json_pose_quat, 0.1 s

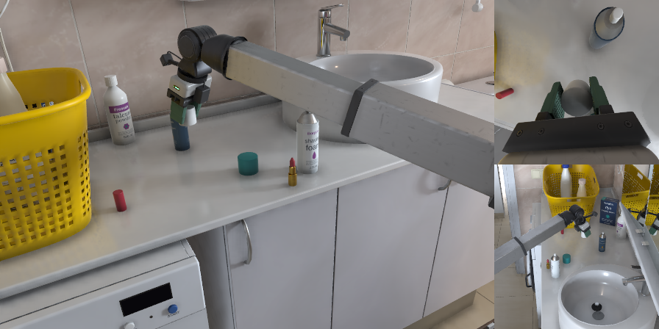R 865 524 138, 33 19 -92, 50 -87 0, 42. Camera -31 768 441, 82 -37 -45, -44 -90 -6
{"arm": {"position": [0.865, 0.524, 0.138], "rotation": [0.052, -0.947, -0.254, -0.188], "gripper": 0.042}}

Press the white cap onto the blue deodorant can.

{"arm": {"position": [0.912, 0.521, 0.166], "rotation": [0.049, -0.951, -0.240, -0.189], "gripper": 0.031}}
